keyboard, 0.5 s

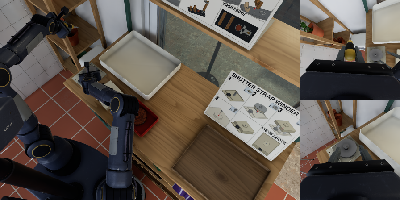R -345 1046 747, -20 57 79, 97 -1 25, 60. L -419 791 839, 6 71 70, 62 53 -58, 28. Base. Camera 1157, 0 88 47, 100 0 0

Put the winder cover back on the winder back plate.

R> d76 r9 s103 i3 e2 j1 L> x28
